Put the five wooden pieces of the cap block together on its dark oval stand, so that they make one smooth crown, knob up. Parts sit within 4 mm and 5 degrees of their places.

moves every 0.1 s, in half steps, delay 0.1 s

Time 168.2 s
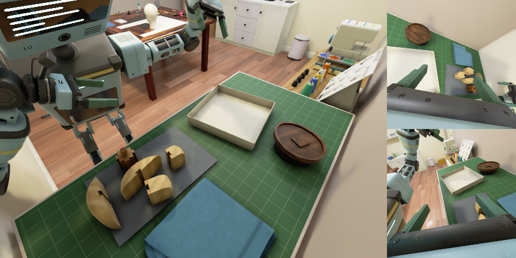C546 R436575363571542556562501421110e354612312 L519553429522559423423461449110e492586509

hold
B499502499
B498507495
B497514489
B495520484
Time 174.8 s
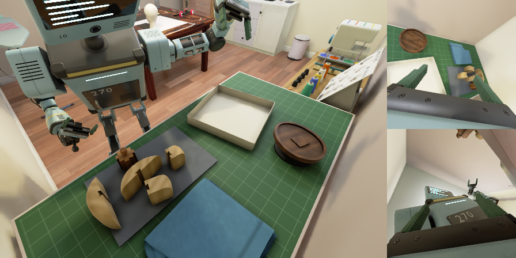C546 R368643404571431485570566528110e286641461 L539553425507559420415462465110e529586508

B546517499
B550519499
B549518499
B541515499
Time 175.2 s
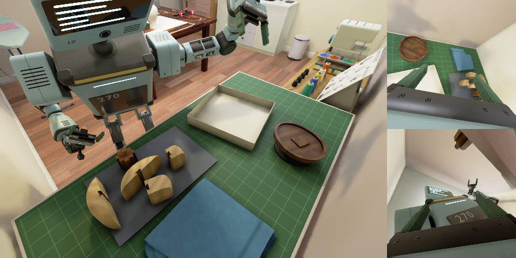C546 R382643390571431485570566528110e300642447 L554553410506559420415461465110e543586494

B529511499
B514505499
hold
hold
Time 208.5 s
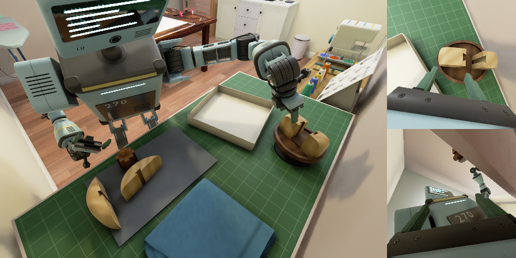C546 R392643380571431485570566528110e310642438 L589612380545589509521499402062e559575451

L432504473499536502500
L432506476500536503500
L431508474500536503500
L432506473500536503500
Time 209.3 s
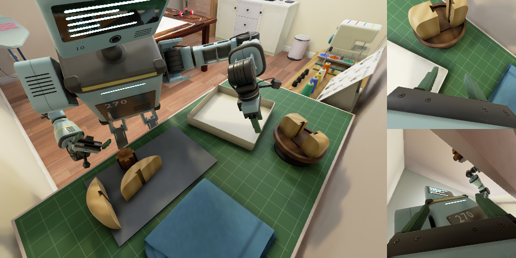C546 R392643380571431485570566528110e310642438 L558614368543589485467500406062e558573450

L429506473500536503500
L431506474500536503500
L429506476500536500500
L429506476500536500500e493486474
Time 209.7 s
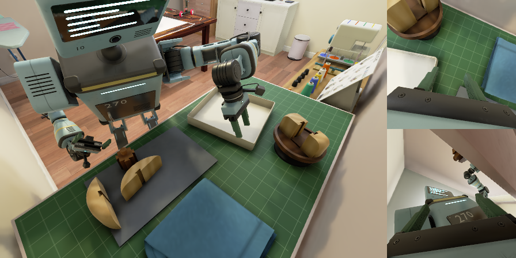C546 R392643380571431485570566528110e310642438 L541615362535590473439500420062e558572444

L431504474500536503500
L429504476500536503500
L429506476502534501500
L429506476500536500500
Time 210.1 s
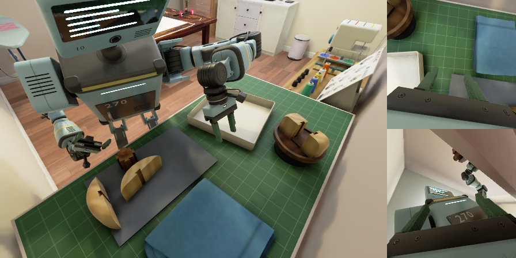C546 R392643380571431485570566528110e310642438 L527616357527590466422500437062e557570440

L429504476500536500500e489488466
L428506477500536503500e487484466
L428504477500536503500e488492464
L428506477500536500500e487498459
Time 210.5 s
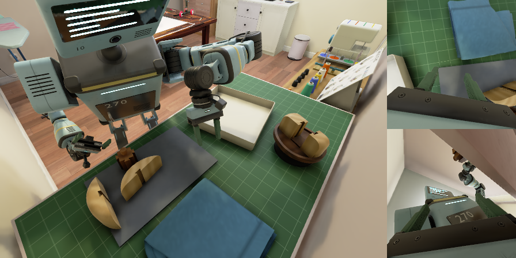C546 R392643380571431485570566528110e310642438 L509618351515590460407500464062e554567430

L428506477500536500500e483496455
L428504477502536501500e481494456
L428506477502536501500e481496456
L428506477500536500500
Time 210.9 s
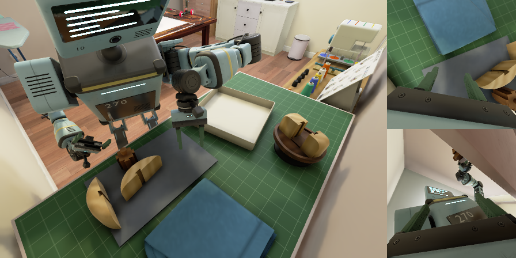C546 R392643380571431485570566528110e310642438 L495619346505591458401500488062e551566422

L431504477500536500500
L430504479502536501500
L430504479502536501500
L427504479500536500500e470498455
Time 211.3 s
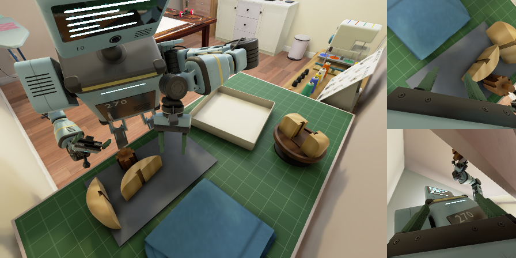C546 R392643380571431485570566528110e310642438 L478620341492591460402500519062e544567409

L428506480500536500500
L427506479500536500500
L425506478500534500500
L425510478500532500500
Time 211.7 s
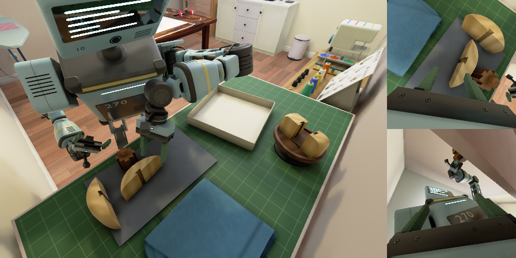C546 R392643380571431485570566528110e310642438 L463621337483591463409500542062e538567401

L425514478500526500500e452506451
L436516481500518503500e458504460
L456516487499510502500e470506473
L479516494500504500500
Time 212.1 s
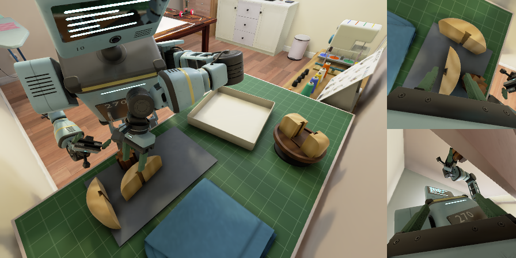C546 R392643380571431485570566528110e310642438 L448624332476591467418499557062e528569390

L491510498
hold
hold
L500500500
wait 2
L501512498500500500497
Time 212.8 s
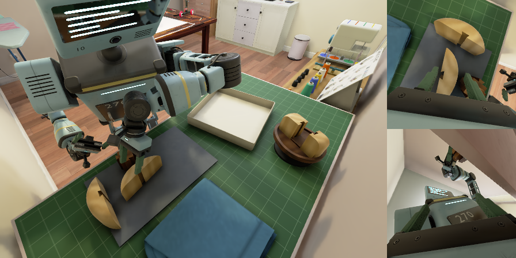C546 R392643380571431485570566528110e310642438 L446626331476591467418500558062e526570388

L501524498
L501532498
L503536500
L502540501
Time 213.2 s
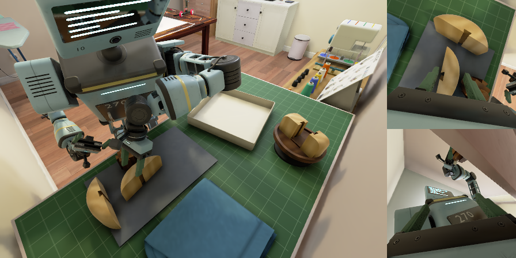C546 R392643380571431485570566528110e310642438 L447630331476591467418500558059e526572387

L500538500
L500532500
L500526500
L499518502
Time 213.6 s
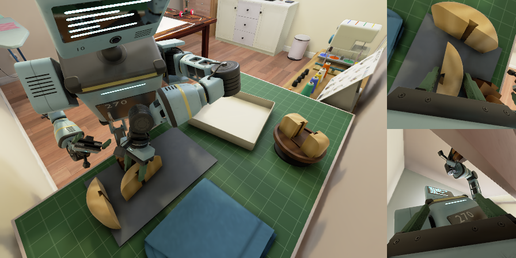C546 R392643380571431485570566528110e310642438 L447638331476591467418500558059e527577386

L500512500
L500506500
L500502500
L500500500500500500460
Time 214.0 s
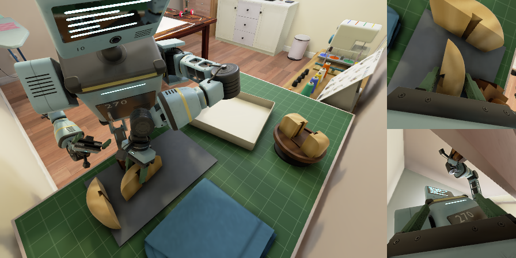C546 R392643380571431485570566528110e310642438 L447641331476591467418500558059e527579386

L500500500500500500460
L500500500500500500460
L500500500500500500490
L500500500500500500490
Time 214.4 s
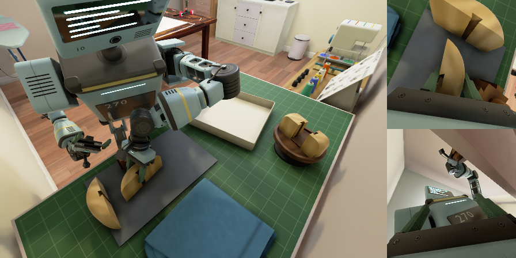C546 R392643380571431485570566528110e310642438 L447641331476591467418500558049e527579386

L500500500500500500490
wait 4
L502482501
L507462501
L530446504500498500500e523464526
L558440511500492500500e541464544
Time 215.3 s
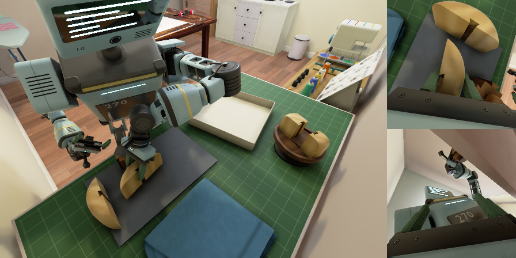C546 R392643380571431485570566528110e310642438 L448636331476591467418499558049e527577387

L584452517500486500500e557476560
L600472520500482500500
L606482519500478500500
L607488520500478500500
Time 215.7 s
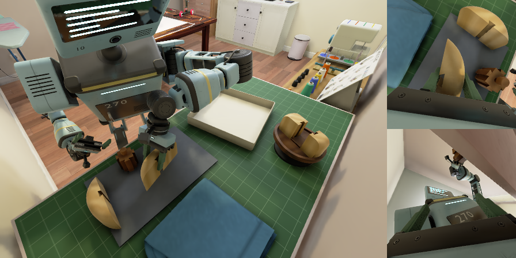C546 R392643380571431485570566528110e310642438 L468627335480591464412500548049e538572399

L607490520500478500500e549500576
L607492520501476498500
L607490520501476498500
L609490522500478500500
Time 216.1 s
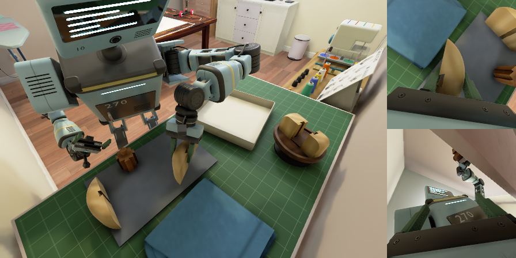C546 R392643380571431485570566528110e310642438 L491625340487591461405500532049e550573416

L607490520500478500500
L607492520501476498500e522508567
L607492520501476498500e518506566
L609490522500478500500e513508563
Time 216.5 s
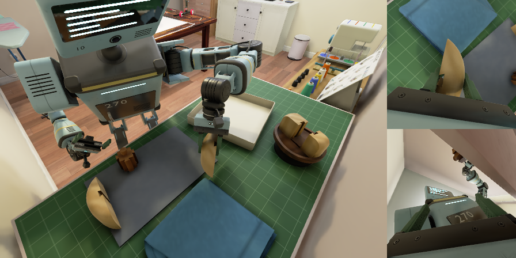C546 R392643380571431485570566528110e310642438 L518623345494591460401499512049e557576436

L609490522500476500500e512512559
L607490520500476500500e508510550
L607490520501478498500
L607490520501478498500
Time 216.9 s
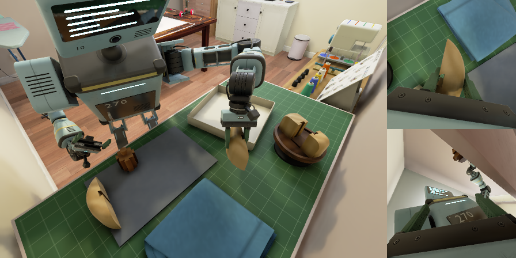C546 R392643380571431485570566528110e310641438 L539622350500591459400499497049e559578445

L606490522498476499500
L609490522498476499500
L609490522501478498500
L609490522501476498500e500498510
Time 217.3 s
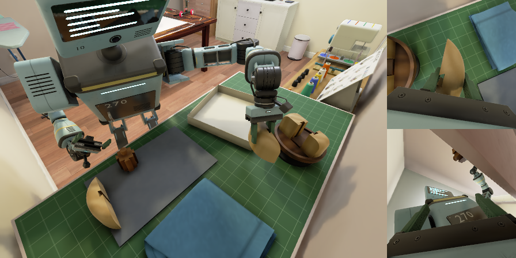C546 R392643380571431485570566528110e310641438 L566619355508591460403499478049e560581453

L609492522500478500500e499496507
L604496521498480499500e500502503
L590508519498486499500e501504498
L574518517501492498500
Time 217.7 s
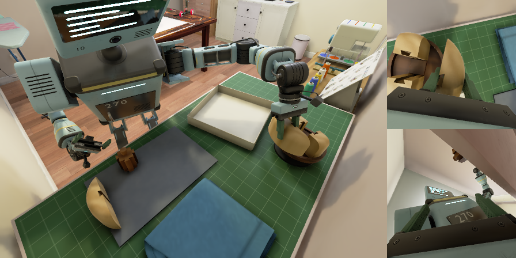C546 R392643380571431485570566528110e310642438 L587619360514591462407499464049e560581454

L546524509501496498500
L522524505
L507514501
hold
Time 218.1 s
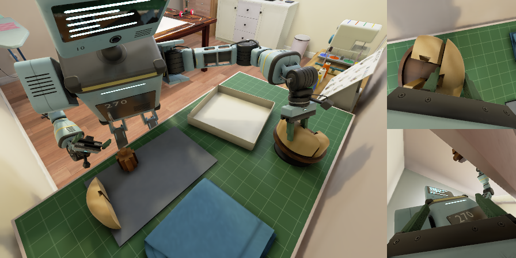C546 R392643380571431485570566528110e310642438 L596624362515591462407500462049e560583454

L500500500
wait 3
L502498501
L505500504
L507502504
